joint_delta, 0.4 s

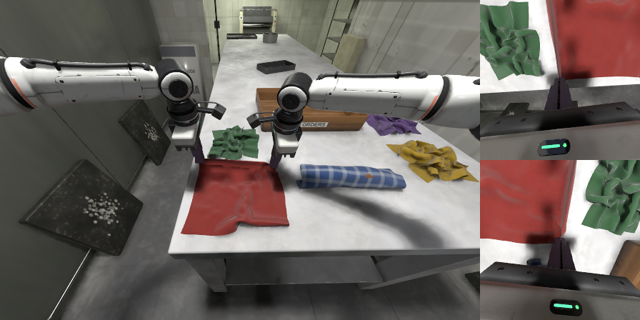R joints 101 28 -103 92 91 -78 -26, 528 -115 40, 17 0 -99, 99 0 17, 2. L joints 106 30 -105 93 95 -78 -27, 526 130 64, 17 0 -99, -99 -1 -17, 2. Torso joints 398. Base. Head 0 45. Camera 151 0 429, 71 0 -71, 0 -100 0

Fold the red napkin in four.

R493496498490493506496498 L493497499489493506494498 B500500500 E499500
